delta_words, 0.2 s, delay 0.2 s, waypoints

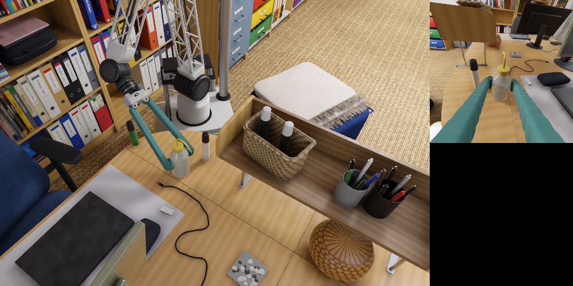R -138 936 718, 58 58 -57, -70 0 -71, 73. Camera 1022, 0 76 65, 100 0 0

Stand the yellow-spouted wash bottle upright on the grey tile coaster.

R up 8 tipaway 0 close 12
